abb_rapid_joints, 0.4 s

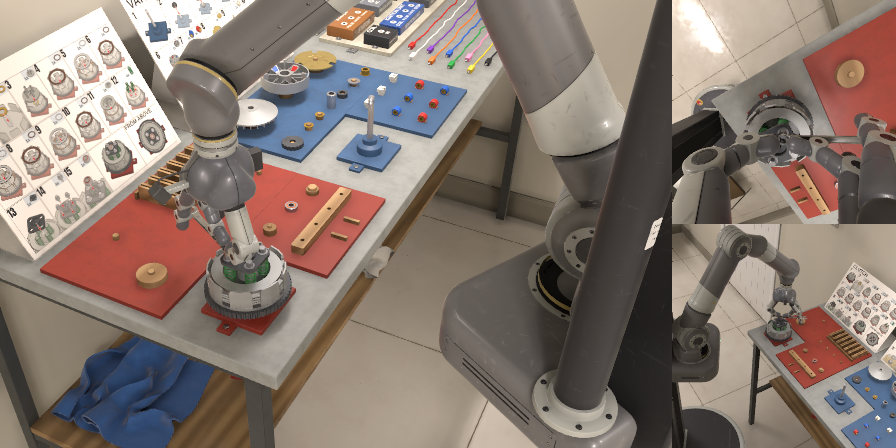R joints -30 24 9 109 -21 57 28, 460 308 119, -1 -1 -100, 100 -3 -1, 8, tips 0 -17 159, 30 99 175, 0 14 161, -30 95 176. Torso joints 754. Base. Camera -366 689 862, 65 -45 -61, -57 -82 1
MoveAbsJ [-30.0,23.7,9.3,108.5,-20.6,57.1,28.5], vmax, fine, tool0;
g_MoveTo 8.2;
Set_thumb [0.0,-17.5,158.8];
Set_index [30.3,99.4,174.7];
Set_middle [0.0,14.1,161.0];
Set_ring [-30.3,94.9,175.7];
Set_torso [754.3];
Set_base [0.0,0.0,0.0];

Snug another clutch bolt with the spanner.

MoveAbsJ [-30.0,23.6,9.3,108.4,-20.6,57.4,28.4], vmax, fine, tool0;
g_MoveTo 0.0;
Set_thumb [0.0,3.8,143.3];
Set_index [30.3,94.2,176.1];
Set_middle [0.0,-18.3,136.4];
Set_ring [-30.3,94.3,175.8];
